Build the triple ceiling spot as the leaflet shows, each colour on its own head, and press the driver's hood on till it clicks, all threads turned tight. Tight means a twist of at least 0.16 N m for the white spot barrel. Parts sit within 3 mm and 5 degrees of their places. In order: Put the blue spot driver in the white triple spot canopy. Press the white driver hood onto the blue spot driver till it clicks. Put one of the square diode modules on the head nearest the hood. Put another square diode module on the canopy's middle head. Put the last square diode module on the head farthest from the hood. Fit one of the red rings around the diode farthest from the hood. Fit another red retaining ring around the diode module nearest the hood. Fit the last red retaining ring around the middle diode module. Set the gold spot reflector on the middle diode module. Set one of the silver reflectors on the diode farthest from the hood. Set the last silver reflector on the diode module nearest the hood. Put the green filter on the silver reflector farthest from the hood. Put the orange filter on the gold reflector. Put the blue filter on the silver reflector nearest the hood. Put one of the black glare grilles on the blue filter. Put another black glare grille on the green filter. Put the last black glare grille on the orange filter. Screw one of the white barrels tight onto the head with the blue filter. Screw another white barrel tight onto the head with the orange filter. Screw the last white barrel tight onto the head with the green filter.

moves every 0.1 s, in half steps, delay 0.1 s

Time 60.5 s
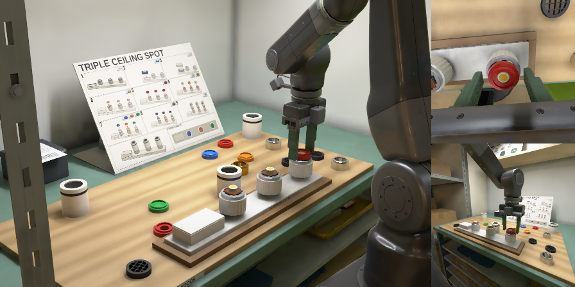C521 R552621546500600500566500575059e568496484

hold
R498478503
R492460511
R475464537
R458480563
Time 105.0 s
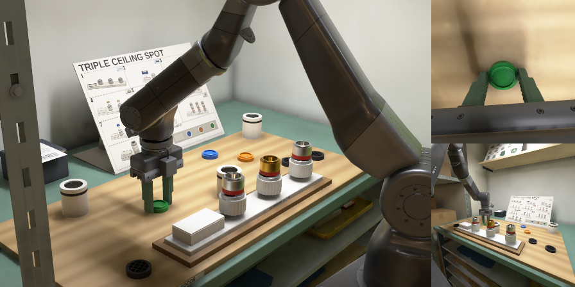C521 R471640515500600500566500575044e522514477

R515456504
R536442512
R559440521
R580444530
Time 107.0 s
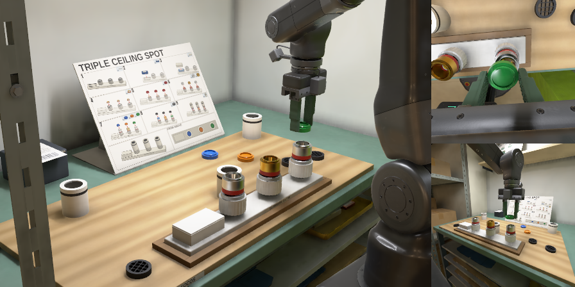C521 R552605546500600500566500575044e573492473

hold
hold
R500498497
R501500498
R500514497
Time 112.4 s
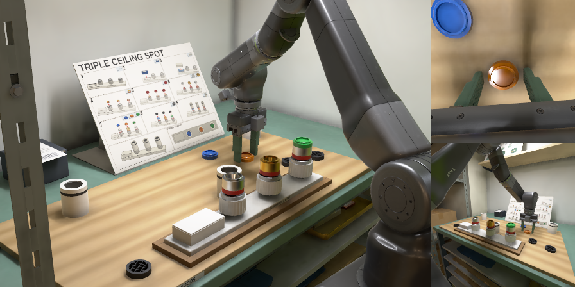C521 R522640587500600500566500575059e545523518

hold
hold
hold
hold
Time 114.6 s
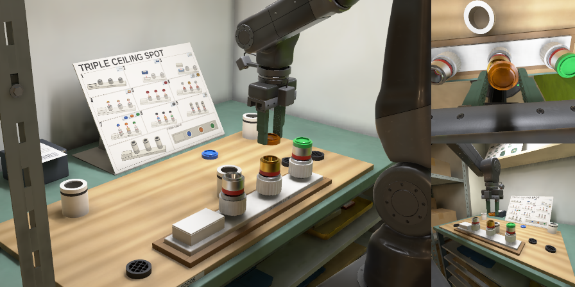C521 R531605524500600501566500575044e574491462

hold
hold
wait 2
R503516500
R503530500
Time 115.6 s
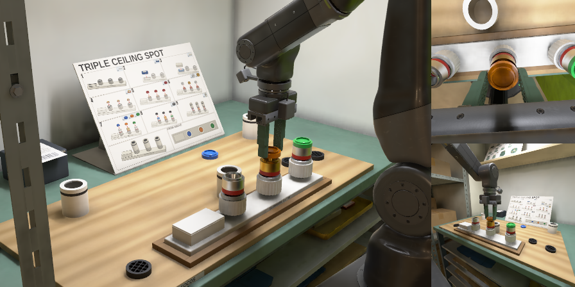C521 R531612523500600500566500575044e570491465

R500508500
R500504500
hold
hold
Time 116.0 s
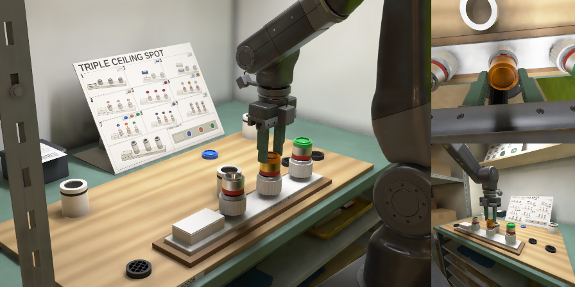C521 R531614523500600500566500575058e569492466

hold
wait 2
R502476501
R497456508
R485456534
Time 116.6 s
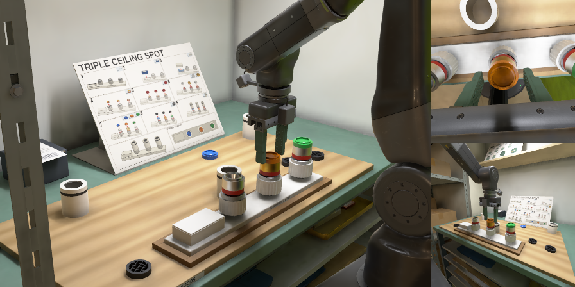C521 R531611523500600500566500575059e571491464

R471470563
R460494585
R455516591
R455530591
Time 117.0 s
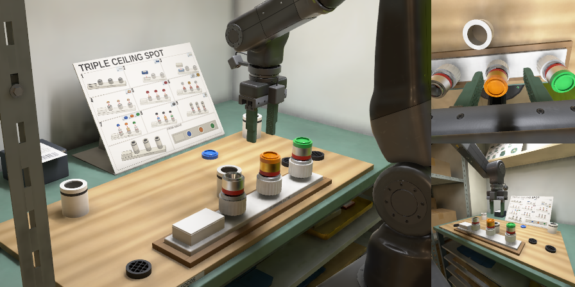C521 R524607537500600500566500575059e562495476

R455536591
R456538589
R457538588
R459538589
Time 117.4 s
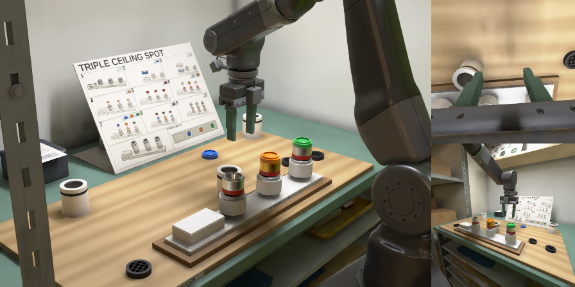C521 R514615557500600500566500575059e550505493

R456538589
R456540589
R458540586
R464538575
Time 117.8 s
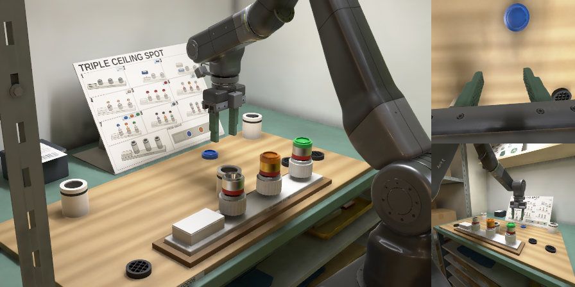C521 R505623577500600500566500575059e540518509

R469534562
R479528542
R489524524
R494514511
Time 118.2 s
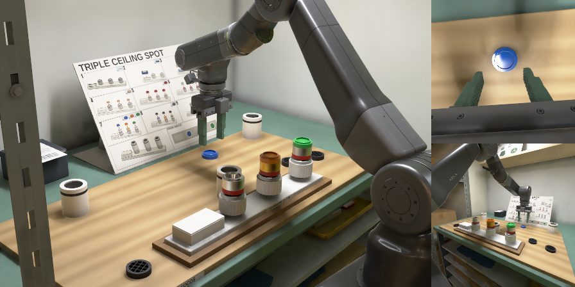C521 R499631590500600500566500575059e535528517

R499504502
hold
hold
R501512498
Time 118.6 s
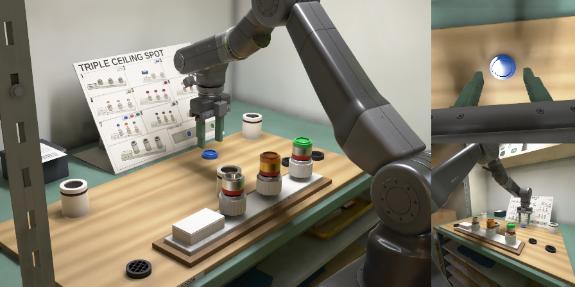C521 R498632590500600500566500575059e534529517

R500528497
R500532497
R501526498
R501518498
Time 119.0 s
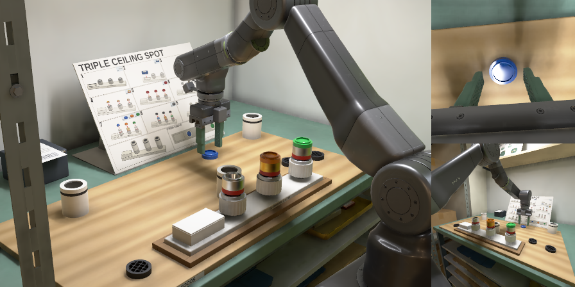C521 R498637590500600500566500575059e533531518

R501512498
hold
R501500498
R501498498500500500474
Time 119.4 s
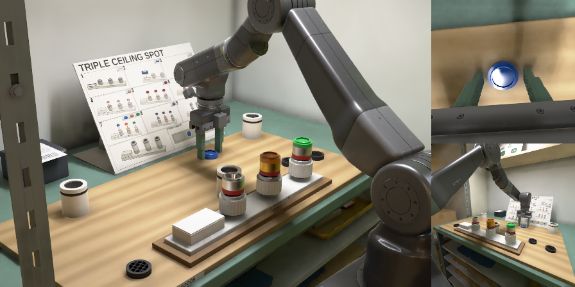C521 R498640590500600500566500575059e533532519

R501500498
hold
hold
hold
hold
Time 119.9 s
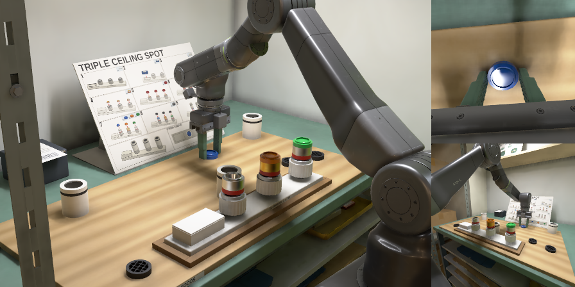C521 R498640590500600500566500575044e533533519

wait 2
R501478488
R503458475
R507448450
R510450426
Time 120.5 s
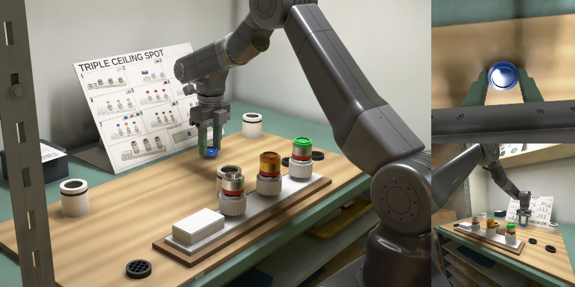C521 R499636588500600500566500575043e534529517

R512452407
R514456398
R515460396
R515462396
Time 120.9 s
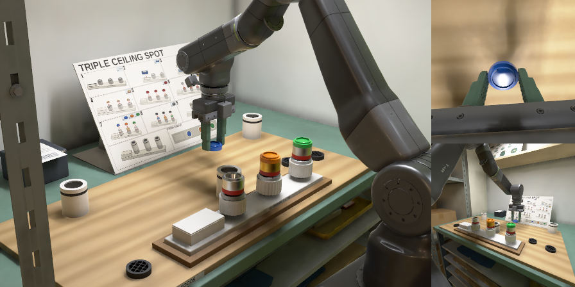C521 R501625567500600501566500575043e541511499

R515464396
R516464395
R516464395
R516464395
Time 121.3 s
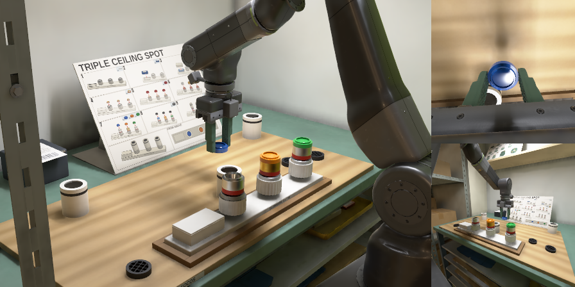C521 R505617544500600501566500575043e549501482

R515464396
R515462396
R516464395
R515466396
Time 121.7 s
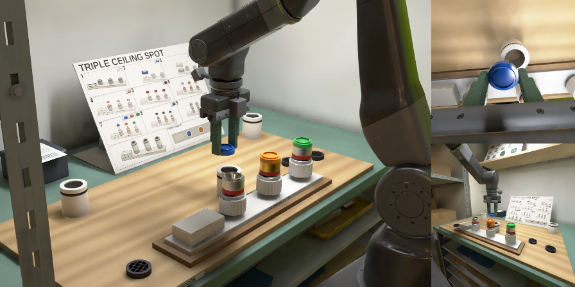C521 R507610524500600501567499575043e557495470

R512470407
R511478421
R507492443
R505504464
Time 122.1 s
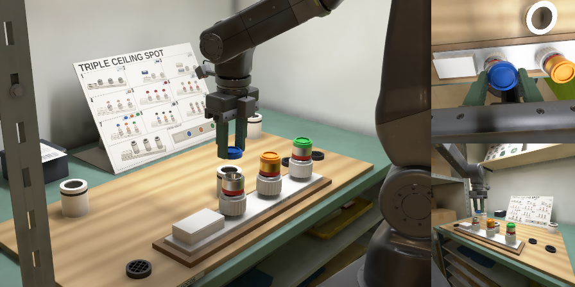C521 R510604504500600501566499575043e569491458

R502506484
R501502496
hold
hold
R502514501
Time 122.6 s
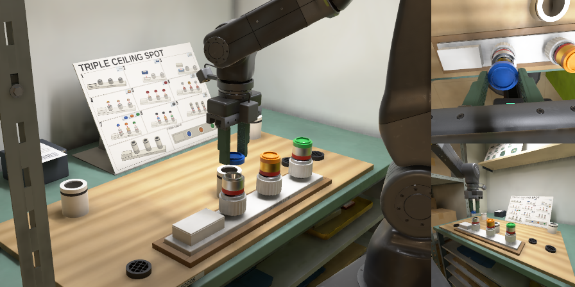C521 R511605499500600500566500575043e571491457

R502528501
R500532500
R500528500
R503524500
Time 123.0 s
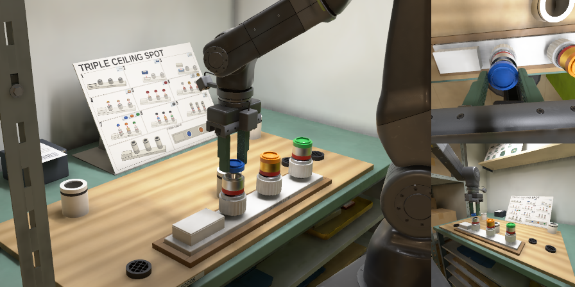C521 R511610499500600500566500575043e568491458

R503516500500500500516
R500508500
R500504500
hold
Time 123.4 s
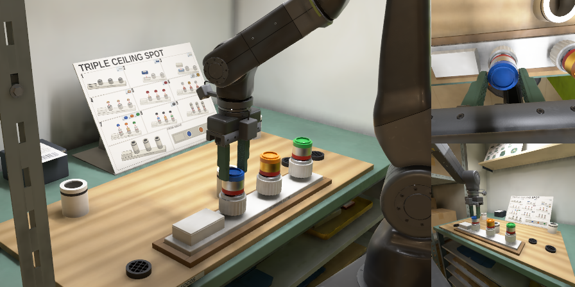C521 R511614499500600500566500575059e565492460

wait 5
R503500500
hold
R502498501
hold
R500496500
R500478497
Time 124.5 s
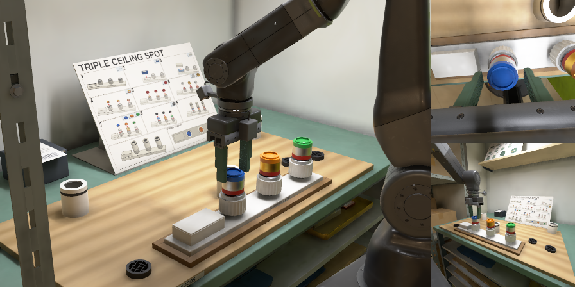C521 R511614499500600500566500575059e565492459

R496458492
R476458472
R453472450
R435496434
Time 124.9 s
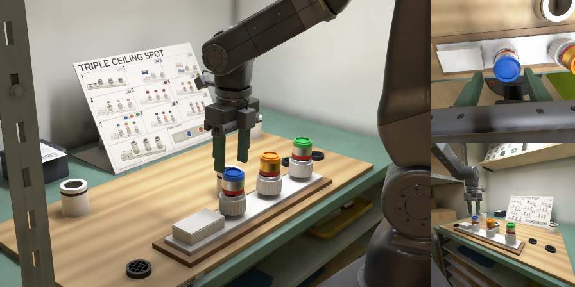C521 R507607495500600500566500575059e568491456

R429520428
R429534428
R432540427499500502500
R431542429
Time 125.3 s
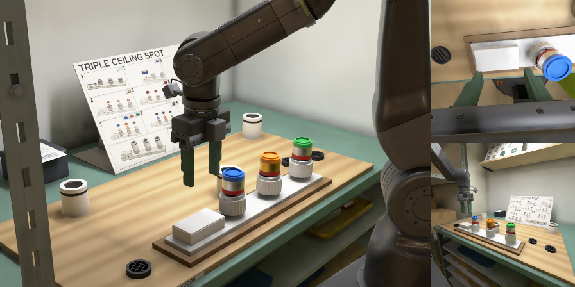C521 R492611480501600501566499575059e556494454

R431544429
R432546430
R436550432
R446550442
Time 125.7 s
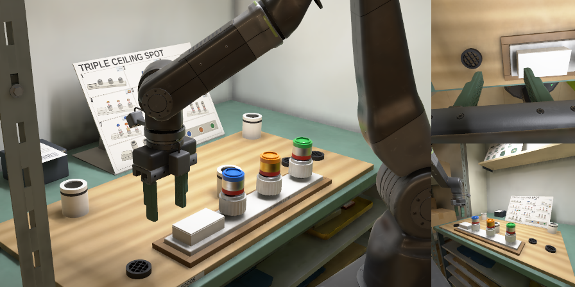C521 R478619466501600500566499575059e544498450

R458548456
R475542474
R491536488
R497520498
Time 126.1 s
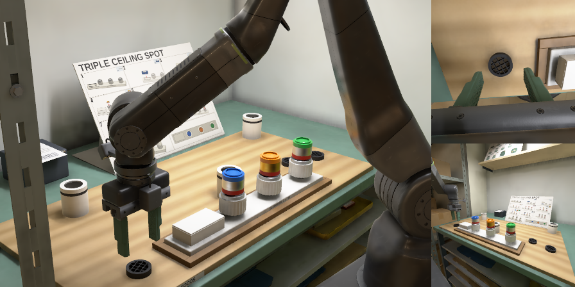C521 R469630456501600500566499575059e532504446

hold
hold
hold
hold
R503512500
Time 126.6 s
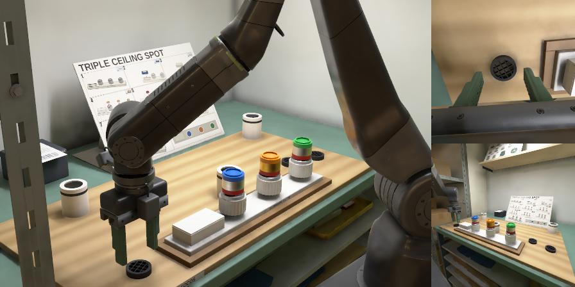C521 R468633455500600500566500575059e530505445

R506526499
R506530499
R503526500
R503518500
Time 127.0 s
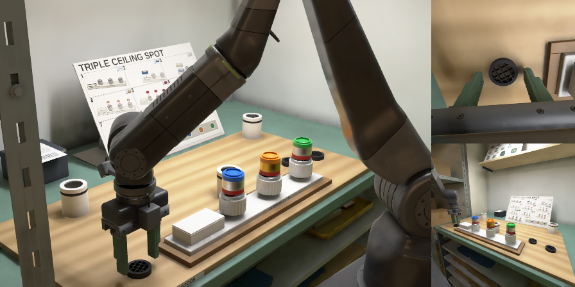C521 R468638455500600500566500575059e526508445

R503512500500500500474
R502506501
R502502501
hold
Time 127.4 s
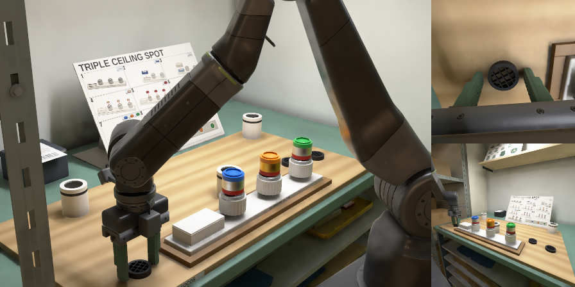C521 R468640455500600500566500575044e524509445

hold
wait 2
R508480506
R515458514
R530444530
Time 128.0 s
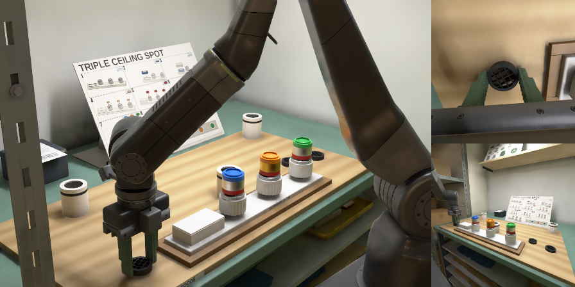C521 R469638456500600500566500575044e526508445

R545440546
R557440557
R563442562
R565446566
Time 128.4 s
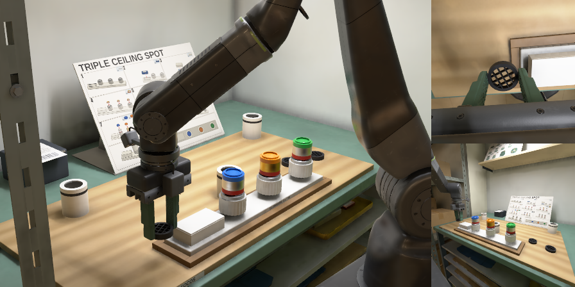C521 R479625466500600500566501575044e539500450

R565448566
R564448568
R566448569
R567448567
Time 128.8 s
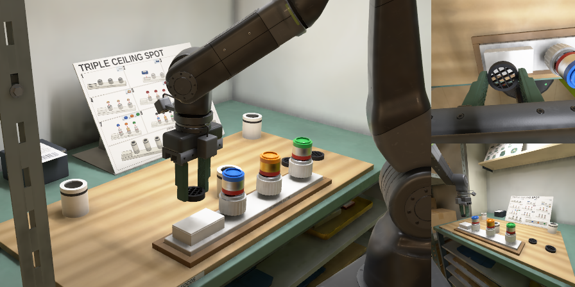C521 R495612483499600499566501575044e560493456

R565452566
R559458561
R551466553
R536482539
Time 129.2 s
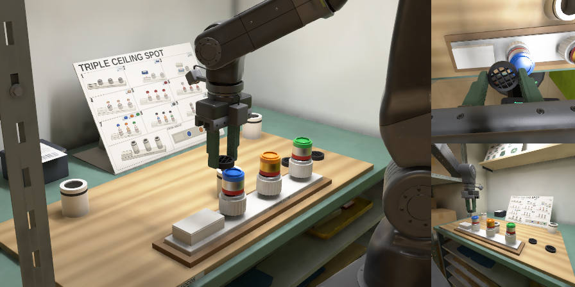C521 R507604495499600499566501575044e570491456

R524498525
R510502513
hold
R500500500
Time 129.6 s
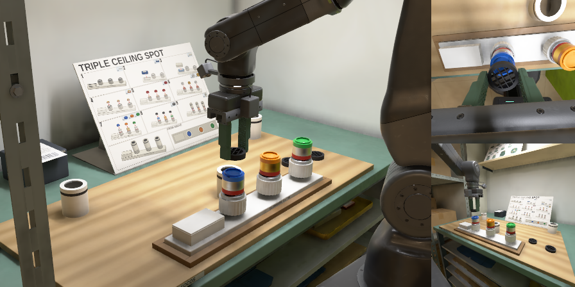C521 R511603499500600500566500575044e573490456

hold
R503502500
R502516501
R500530500
R500532500
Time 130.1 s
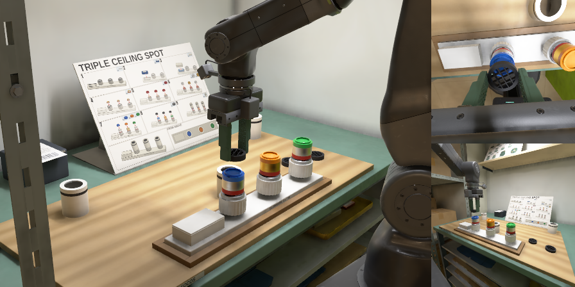C521 R511605499500600500566500575044e570491457

R501528498
R501522498
R501516498500500500515
R502510501
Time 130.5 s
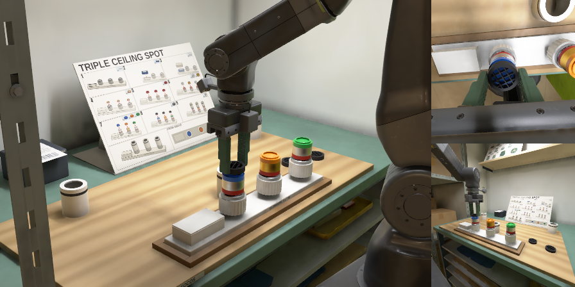C521 R511611499500600500566500575044e567491459

R502504501
hold
hold
hold
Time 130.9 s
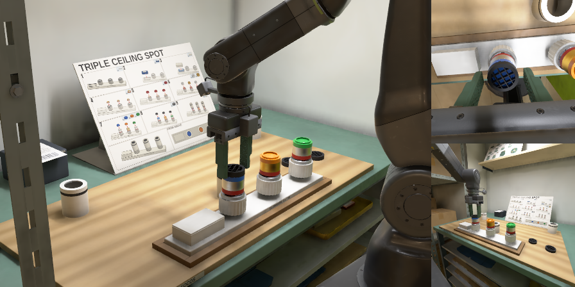C521 R511612499500600500566500575059e567491459

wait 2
R502478504
R508460513
R521460538
R535472566
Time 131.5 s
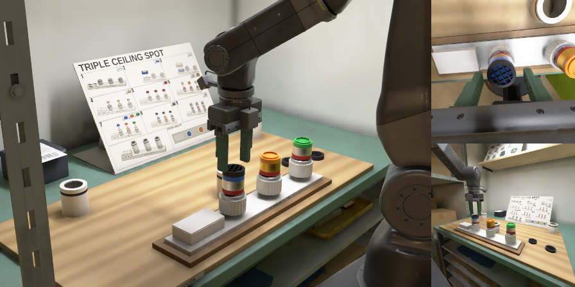C521 R512607502500600500566500575059e571491458

R542488584
R546500589
R548508593
R548512593
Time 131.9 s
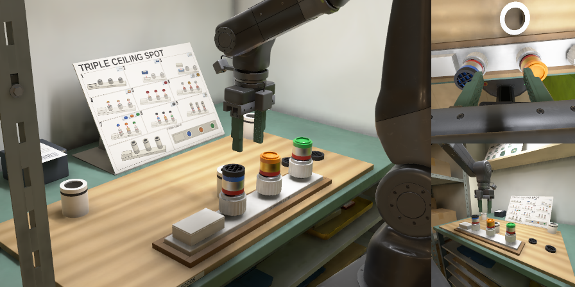C521 R520604517500600499566501575059e570491462

R548516593
R548516593
R548516593
R548516590
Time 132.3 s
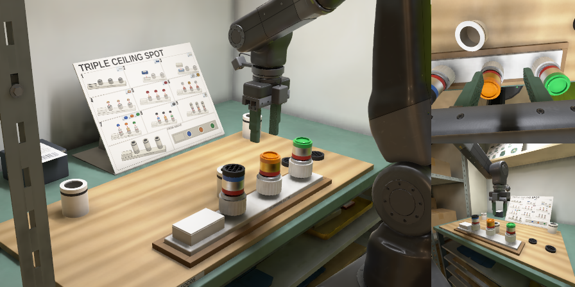C521 R532608540500600499566501575059e566494476

R548518590
R548518590
R546520592
R546526589
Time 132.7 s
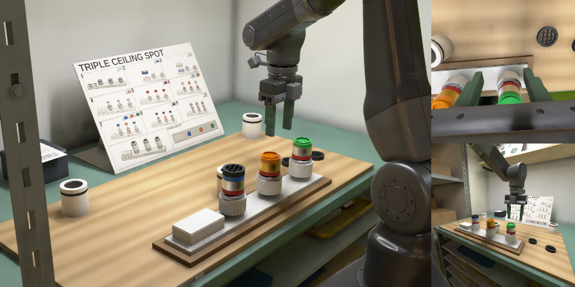C521 R542611560500600499566501575059e564499491

R542540581
R536556569
R525566546
R515566524
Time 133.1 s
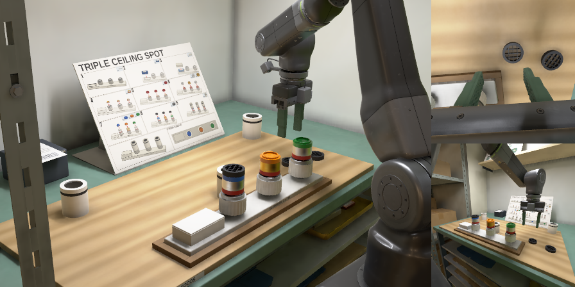C521 R550622577500600499566501575059e563508506

R504554508
R500538500
R500520497
hold
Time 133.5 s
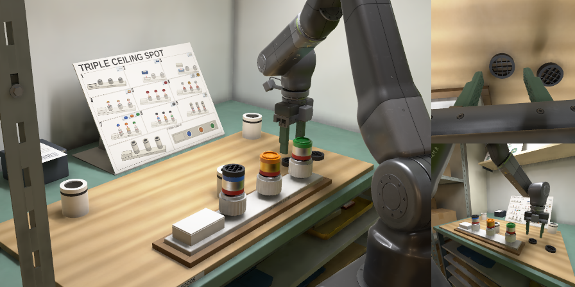C521 R551632579500600500566500575059e561511512

hold
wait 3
R498498496
hold
hold
